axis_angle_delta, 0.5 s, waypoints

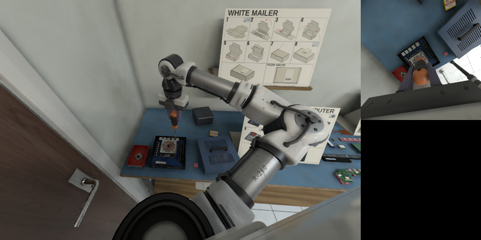R 631 -109 244, 0 -1 -100, -65 -76 1, 31. Base. Head -16 45. Camera 248 -23 620, 68 -20 -71, -28 -96 0

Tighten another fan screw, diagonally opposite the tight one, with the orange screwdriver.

position: 0.0 0.3 0.1; rotation: 0.00 0.01 1.00 67.3; gripper: 2.1
base: 0.0 0.1 0.1
head: 0.1 0.0
